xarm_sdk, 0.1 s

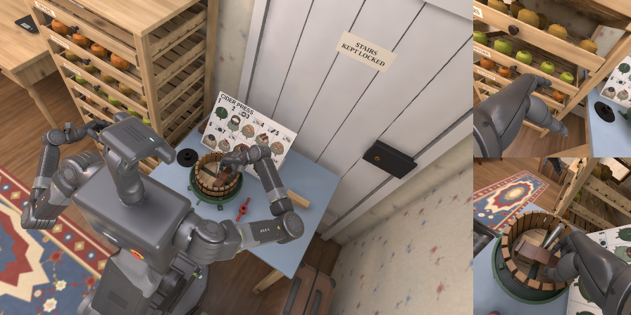R 406 -104 128, -21 0 -98, 10 99 -2, 16, tips 15 26 124, 15 69 125, 6 45 63, -10 43 55, -22 42 51. L 281 436 145, 41 -71 -57, -86 -50 0, 96, tips 15 12 123, 21 -106 124, 4 -106 125, -13 -107 122, -28 -104 102. Base. Camera -195 -322 1225, 53 17 -83, 47 -87 13
right.set_servo_cartesian([405.9, -104.5, 127.6, -178.9, -12.0, 174.0])
right.set_gripper_position(142)
right.move_thumb(15.3, 25.7, 123.9)
right.move_index(15.5, 68.9, 125.3)
right.move_middle(6.3, 44.7, 63.0)
right.move_ring(-10.0, 43.2, 55.4)
right.move_little(-21.9, 41.7, 50.6)
left.set_servo_cartesian([281.3, 436.3, 144.9, -179.8, -55.1, -60.0])
left.set_gripper_position(850)
left.move_thumb(15.0, 12.0, 123.1)
left.move_index(21.1, -105.6, 124.2)
left.move_middle(4.0, -106.2, 125.3)
left.move_ring(-12.6, -106.9, 121.5)
left.move_little(-28.1, -104.4, 102.2)
base.move(0.0, 0.0, 0.0)

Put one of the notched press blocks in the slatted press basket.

right.set_servo_cartesian([405.9, -103.0, 120.9, -178.9, -12.0, 173.9])
right.set_gripper_position(10)
right.move_thumb(17.2, 46.0, 117.8)
right.move_index(18.1, 48.7, 119.4)
right.move_middle(6.3, 44.8, 62.9)
right.move_ring(-10.4, 42.6, 55.6)
right.move_little(-21.4, 41.2, 51.4)
left.set_servo_cartesian([281.2, 436.4, 144.9, -179.8, -55.1, -60.0])
base.move(-0.1, 0.1, 0.0)
